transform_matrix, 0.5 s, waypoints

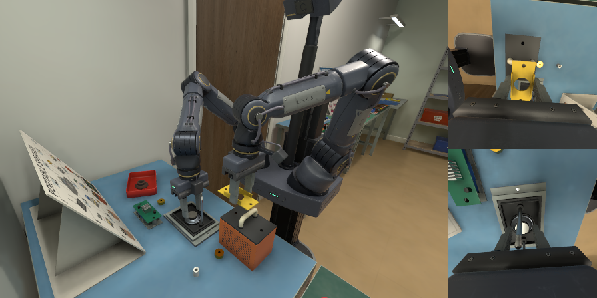R 530 -34 49, 0 11 -99, -100 1 0, 43. L 486 119 171, 0 0 -100, 100 -1 0, 46. Base. Camera 859 395 499, -67 -63 -40, -70 71 6
right matrix: -0.010 -1.000 0.002 0.530 -0.994 0.010 0.105 -0.034 -0.105 -0.001 -0.994 0.049; gripper: 0.043
left matrix: 0.013 1.000 0.003 0.486 1.000 -0.013 -0.004 0.119 -0.004 0.003 -1.000 0.171; gripper: 0.046
base: 0.000 0.000 0.000

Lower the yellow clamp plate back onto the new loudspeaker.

right matrix: -0.010 -1.000 -0.001 0.527 -0.997 0.010 0.078 -0.043 -0.078 0.002 -0.997 0.144; gripper: 0.031
left matrix: 0.013 1.000 0.004 0.486 1.000 -0.013 -0.003 0.119 -0.003 0.004 -1.000 0.171; gripper: 0.042
